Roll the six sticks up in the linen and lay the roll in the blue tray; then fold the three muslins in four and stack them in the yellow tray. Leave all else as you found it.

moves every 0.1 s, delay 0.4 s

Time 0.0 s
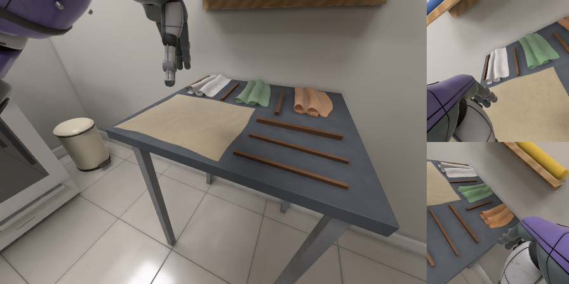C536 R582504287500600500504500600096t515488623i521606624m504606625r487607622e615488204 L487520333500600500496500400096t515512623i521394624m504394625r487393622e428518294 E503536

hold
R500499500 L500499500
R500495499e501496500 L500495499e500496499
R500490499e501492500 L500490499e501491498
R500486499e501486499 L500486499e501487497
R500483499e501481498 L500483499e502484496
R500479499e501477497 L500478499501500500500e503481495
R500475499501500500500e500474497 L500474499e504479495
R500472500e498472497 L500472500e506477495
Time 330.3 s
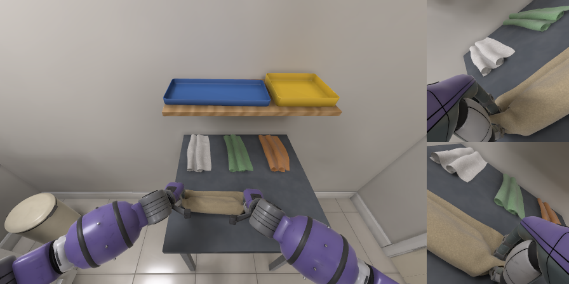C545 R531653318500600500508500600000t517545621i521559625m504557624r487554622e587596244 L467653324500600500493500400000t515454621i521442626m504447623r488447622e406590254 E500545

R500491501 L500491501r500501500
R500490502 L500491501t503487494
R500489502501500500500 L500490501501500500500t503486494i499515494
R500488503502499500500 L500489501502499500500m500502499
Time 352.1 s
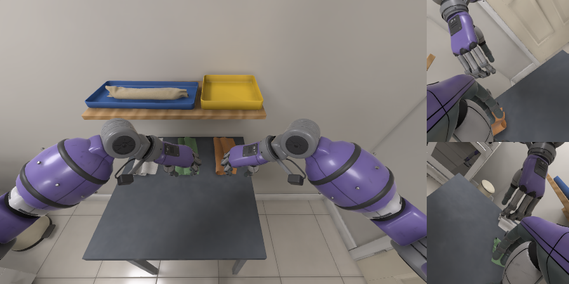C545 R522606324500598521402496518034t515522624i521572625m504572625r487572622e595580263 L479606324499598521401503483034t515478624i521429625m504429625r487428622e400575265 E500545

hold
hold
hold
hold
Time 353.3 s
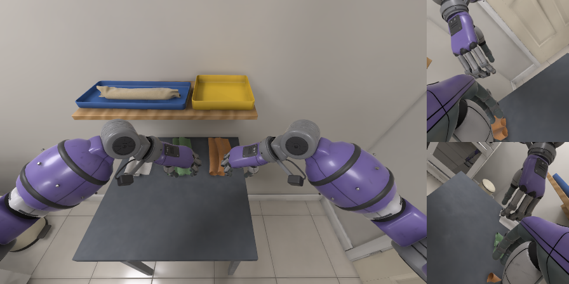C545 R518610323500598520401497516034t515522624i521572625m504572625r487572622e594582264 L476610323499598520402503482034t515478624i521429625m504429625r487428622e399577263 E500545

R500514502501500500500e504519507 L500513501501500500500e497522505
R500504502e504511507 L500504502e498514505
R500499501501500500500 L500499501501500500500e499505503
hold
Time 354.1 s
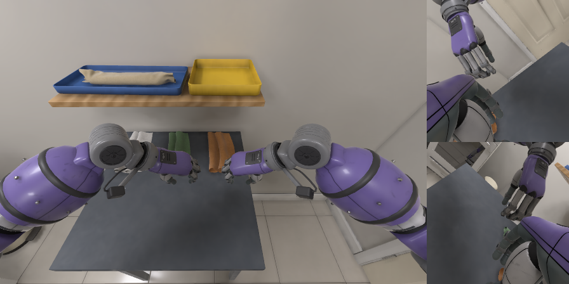C545 R520603315500598521402496517034t515522624i521572625m504572625r487572622e599578259 L478603315500598521402503483034t515478624i521429625m504429625r487428622e399575259 E500545

R495522528500493505500
R494527536501491507500
R494530540501490508500
R494530540501490508500
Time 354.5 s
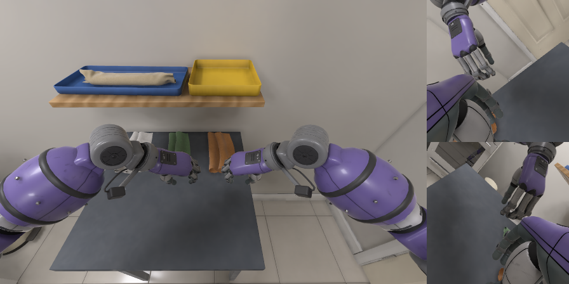C545 R520605318498598521401495515034t515522624i521572625m504572625r487572622e599578260 L478603315499598521402503483034t515478624i521429625m504429625r487428622e399575259 E500545

R494526536501492506500
R494523532501495504500
R495519527
R495516524
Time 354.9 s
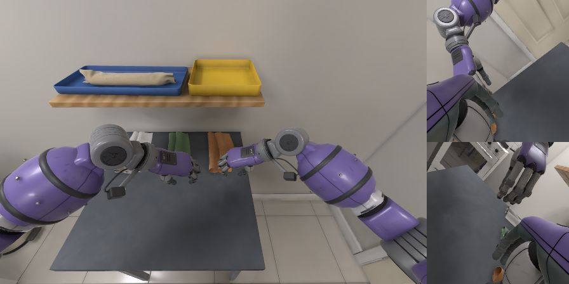C545 R517616332485597520401485502034t515522624i521572625m504572625r487572622e591581265 L478603315499598521402503483034t515478624i521429625m504429625r487428622e399575259 E500545

R496512519
R497509514
hold
R500502502
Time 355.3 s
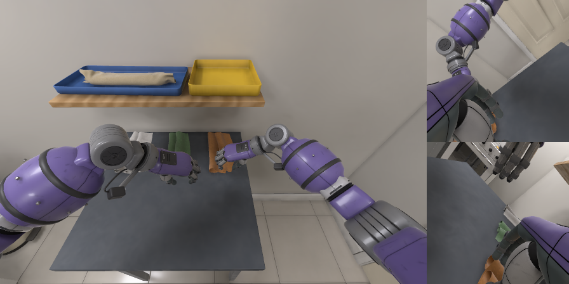C545 R515624344479596519402479496034t515522624i521572625m504572625r487572622e580582273 L478603315499598521402503483034t515478624i521429625m504429625r487428622e399575259 E500545

hold
hold
R500502500
R500504500
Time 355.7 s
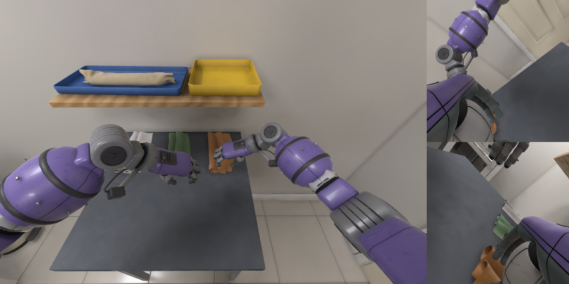C545 R513628350479596519402479496034t515522624i521572625m504572625r487572622e574581277 L478603315499598521402503483034t515478624i521429625m504429625r487428622e399575259 E500545

R500507500
R501509501
R501511501
R500510500
R500508500
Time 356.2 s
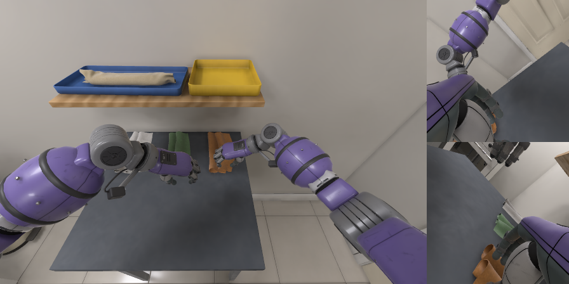C545 R514629350479596520402480496034t515522624i521572625m504572625r487572622e574581277 L478603315500598521402503483034t515478624i521429625m504429625r487428622e399575259 E500545

R501506500
hold
R500503500
hold
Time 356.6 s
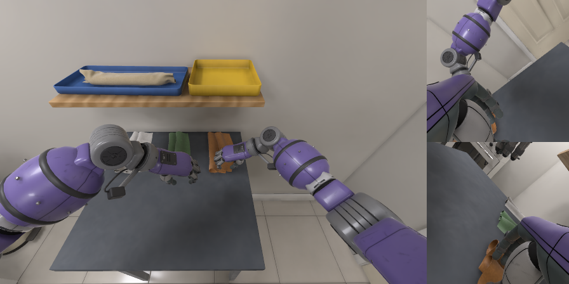C545 R514633350479596520402480496034t515522624i521572625m504572625r487572622e572582277 L478603315499598521402503483034t515478624i521429625m504429625r487428622e399575259 E500545

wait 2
R501503500t500499501
R503503500
R506503500t500498501
R508503500
R510503500t500495501
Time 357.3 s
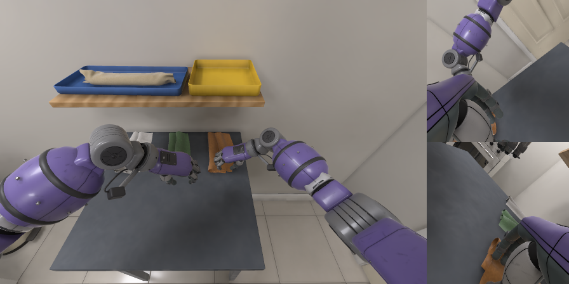C545 R514634351480596520402480496034t515523624i521572625m504572625r487572622e572582277 L478603315500598521402503483034t515478624i521429625m504429625r487428622e399575259 E500545

R511503500t500494501
R511503500t500493501
R511503500500500500500t500492501
R511503500t501491501
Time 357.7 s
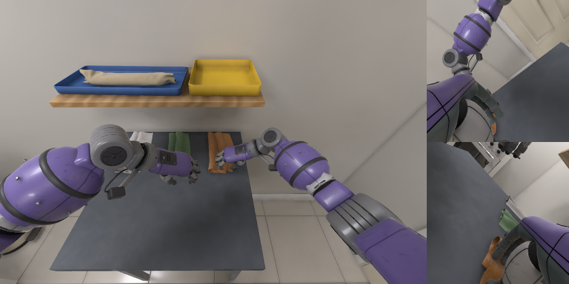C545 R516634351479596520402480496031t515526624i521572625m504572625r487572622e572582277 L478603315500598521402503483034t515478624i521429625m504429625r487428622e399575259 E500545

R511503499t501491501
R511503499t501491501
R509503500
R507503500t502492501
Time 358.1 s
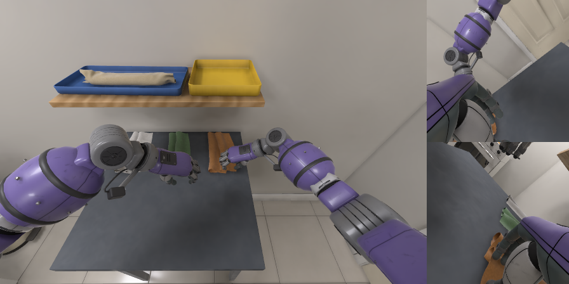C545 R520634351479596520402480496031t514526624i521572625m504572625r487572622e574582277 L478603315500598521402503483034t515478624i521429625m504429625r487428622e399575259 E500545

Rt502491501
hold
hold
Rt503492501
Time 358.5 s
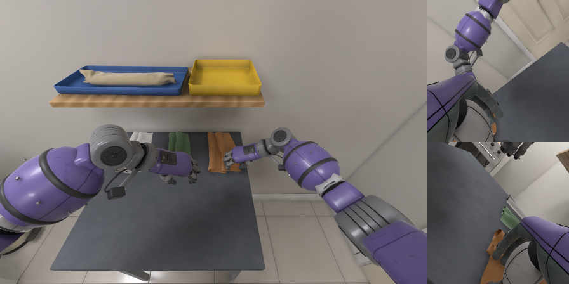C545 R523634351479596520402480496033t514524624i521572625m504572625r487572622e576581276 L478603315500598521402503483034t515478624i521429625m504429625r487428622e399575259 E500545

R502504500499500499500
R501504500498501497500
R500504501496502495500
R500505502494503493500
R499505502493503491500
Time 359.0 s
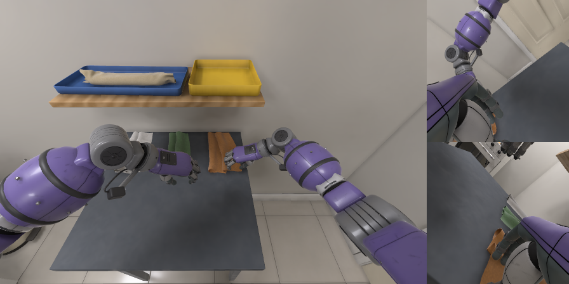C545 R524634351479596520402480496034t514523624i521572625m504572625r487572622e576581276 L478603315500598521402503483034t515478624i521429625m504429625r487428622e399575259 E500545

R499505502493503490500
R500505501494502492500
R500504501495502493500
R500504500497502496500t501498500i500499500r500498500
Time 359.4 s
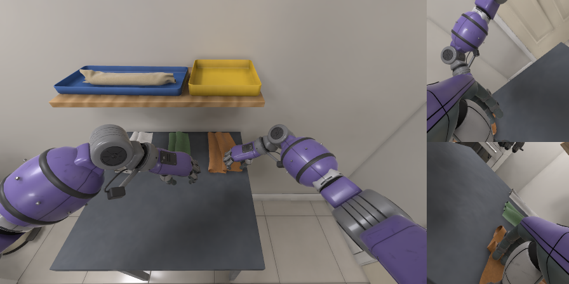C545 R524634351488598515401488500035t515522624i521572625m504572625r487572622e575580278 L478603315500598521402503483034t515478624i521429625m504429625r487428622e399575259 E500545

R500503500498501498500t500507499i500497500m500499500r500494500
R501503499t500513498i500495499m500497499
Rt500515497i500493498
Rt500508498i500495499m500497499r500498500
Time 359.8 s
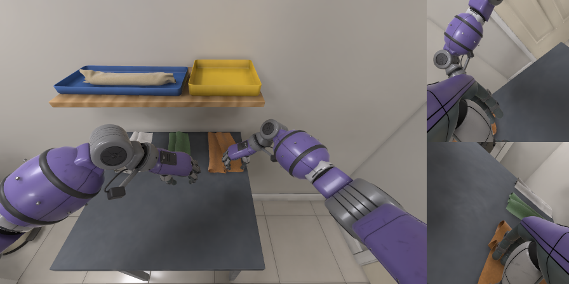C545 R524635352498600508400498503038t516519625i521572625m504572625r487572622e571577282 L478603315499598521402503483034t515478624i521429625m504429625r487428622e399575259 E500545

Rt500501500i500498500m500498500r500498500
Rt500498501r500498500
Rt500497501i500501501m500500501r500499500
R500502500t499495502i500504501m500501501r500503500
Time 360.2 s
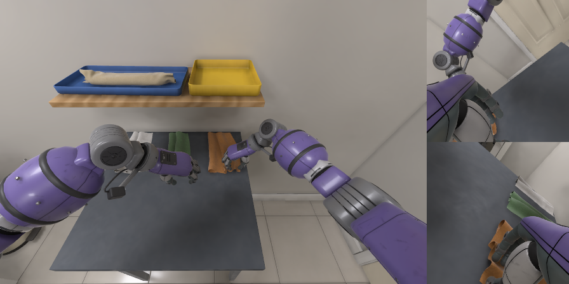C545 R523636351500600507400500504021t516531623i521566624m504569624r487566622e571576283 L478603315500598521402503483034t515478624i521429625m504429625r487428622e399575259 E500545

R499502500t500498501i500502501r500501500
R498502500t500504499i500499500m500499499r500498500
R498502500t501509498i500495499m500497499
R498502500t501512497i500494499m500496499r500497500
R498502500
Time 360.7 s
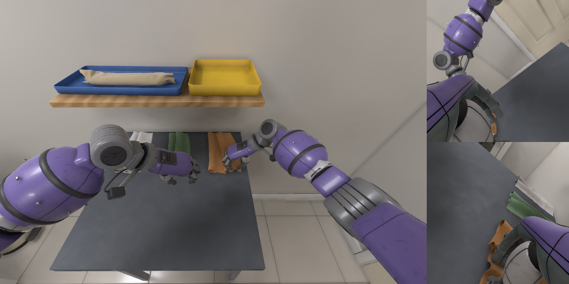C545 R523635352500600507400500504022t515530623i521565624m504568625r487565622e571576283 L478603315500598521402503483034t515478624i521429625m504429625r487428622e399575259 E500545

Rt500506499i500497500m500497500r500498500
R499501500i500498500r500498500
R498501500t500503500i500497500m500497500r500498500
Rt500503499i500497499r500497500
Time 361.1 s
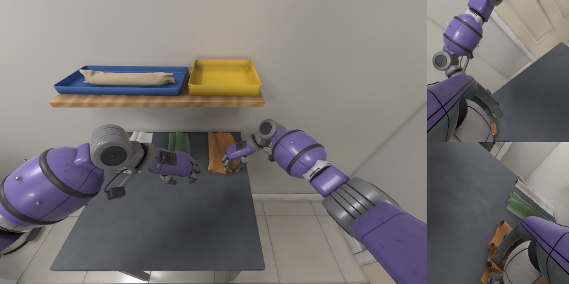C545 R523635352500600507400500504015t516535622i521563624m504566624r487564622e570576283 L478603315500598521402503483034t515478624i521429625m504429625r487428622e399575259 E500545

R498501500t500504499i500497500m500497500r500497500
R498501500i500497500
R498501500m500498500r500498500
R498501500t500505498i500497499m500498499r500498500
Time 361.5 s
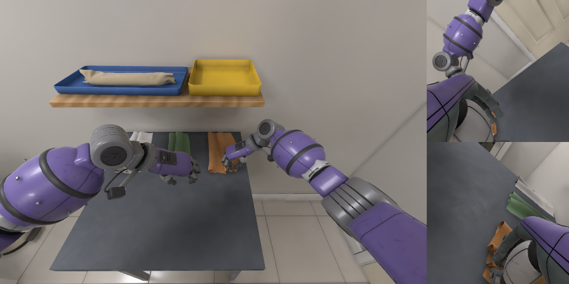C545 R522636352500600507400500504003t516542621i521558624m504562624r487561622e570577283 L478603315500598521402503483034t515478624i521429625m504429625r487428622e399575259 E500545

R498502500
R498501500i500497499m500498500
R498501500
R498501500
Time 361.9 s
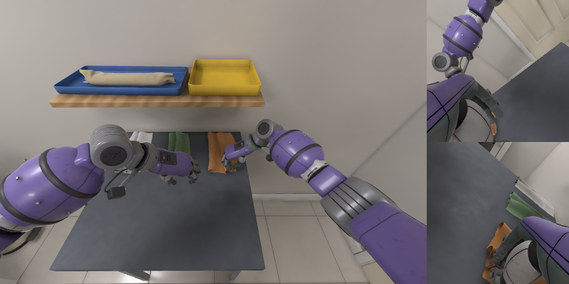C545 R521636352500600507400500504001t516542622i521556624m504560624r487558622e569577283 L478603315500598521402503483034t515478624i521429625m504429625r487428622e399575259 E500545

Rt501506498r500499500
hold
Ri499496499
hold
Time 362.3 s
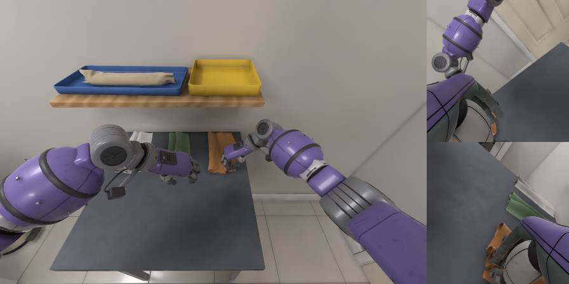C545 R520636352500600507400500504000t516542621i521556624m504558624r487556622e569577283 L478603315500598521402503483034t515478624i521429625m504429625r487428622e399575259 E500545

hold
Rm500499499
L500501501
R502500500 L501502502
R505497499501499500500m500499500 L502504504500501500500
R508494499502499500500 L504507506499502500500
R509491499502499500500 L505509507499503499500
R511490499502499500500 L505510508499503499500
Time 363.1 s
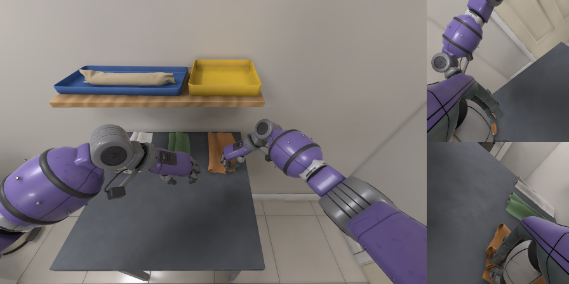C545 R520636352500600507400500504000t516542622i521556624m504557624r487555622e569577283 L478604316500598521402503483034t515478624i521429625m504429625r487428622e399575259 E500545

R513490499502499500500t501507498 L505510508499503499500
R515491499 L505509508499503499500
R516491499501499500500r500499500 L505509508499503499500
R517490498501499500500i500494499m500499500 L505510508499503500500
